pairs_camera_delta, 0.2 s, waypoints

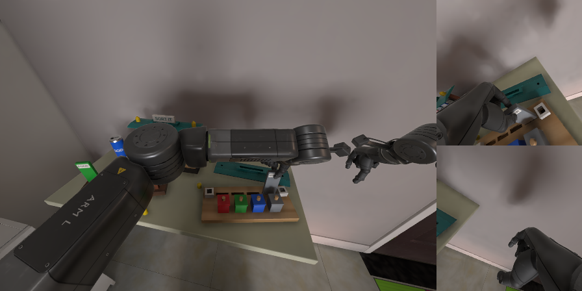R 476 95 517, 0 82 58, 33 -55 77, 37, tips 15 11 124, 15 83 126, 6 43 74, -10 40 66, -21 39 59. L 193 93 499, -2 80 60, 3 60 -80, 1, tips 16 -35 124, 17 -56 126, 6 -45 62, -10 -43 56, -22 -42 51. Base. Camera 499, 0 -81 -58

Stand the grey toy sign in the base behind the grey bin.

R: position x=+0 y=+0 z=+0 grip=-1 thumb thumb_x=+0 thumb_y=+0 thumb_z=+0 index index_x=+0 index_y=+0 index_z=+0 middle middle_x=+0 middle_y=+0 middle_z=+0 ring ring_x=+0 ring_y=+0 ring_z=+0 little little_x=-1 little_y=+0 little_z=+0 | L: position x=+0 y=+4 z=+3 rotation rx=-0.3 ry=-0.2 rz=-0.1 grip=-1 thumb thumb_x=+2 thumb_y=-11 thumb_z=-3 index index_x=+1 index_y=+12 index_z=-4 middle middle_x=+0 middle_y=+0 middle_z=+0 ring ring_x=+0 ring_y=+0 ring_z=-1 little little_x=+0 little_y=+0 little_z=+0 | base forward=+0 left=+0 turn_left=+0.0
